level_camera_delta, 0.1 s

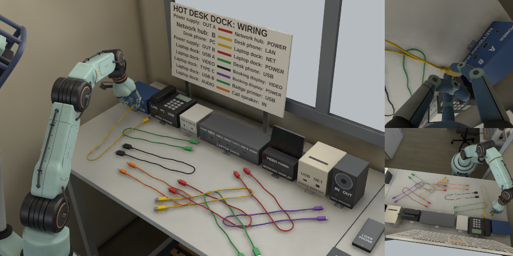R -325 1101 1725, 15 97 17, 65 -23 73, 21, tips 0 28 102, 12 4 147, -13 4 148. Base. Camera 1179, -4 58 81, 100 7 0

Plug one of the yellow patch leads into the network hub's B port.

R497502504500500500485t500500499i481497490m519497491 B500500500
